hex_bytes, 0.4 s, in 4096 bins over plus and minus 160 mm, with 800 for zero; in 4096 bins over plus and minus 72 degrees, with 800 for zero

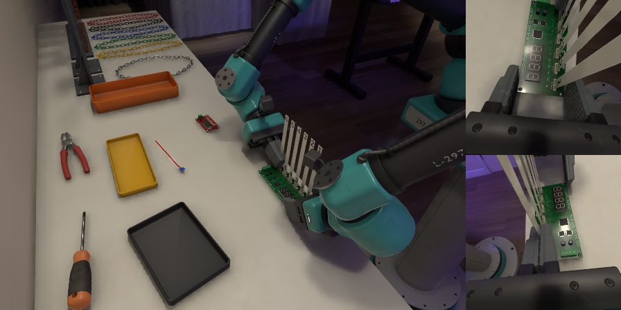R 112 479 536, 40 41 -82, -90 0 -44, 0. L 151 493 420, -34 62 71, 90 0 43, 59. Camera 517, 1 66 75, 100 -1 0

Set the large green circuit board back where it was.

800800800800800800DF4800800800800800800919
